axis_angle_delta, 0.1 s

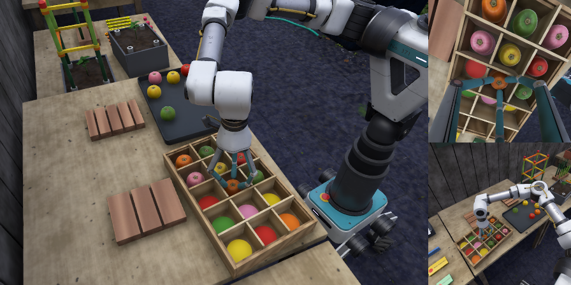R 603 -59 62, -1 4 -100, -99 16 2, 30, tips 0 -22 199, 18 10 200, -19 11 200. Base. Camera 927 349 736, -38 -59 -71, -84 54 1

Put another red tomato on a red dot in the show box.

position: 0.0 -0.1 -0.1; rotation: 0.17 0.00 -0.99 12.4; thumb: 0.0 0.0 0.0; index: 0.0 0.0 -0.1; middle: 0.0 0.0 0.0
base: 0.0 0.0 0.0
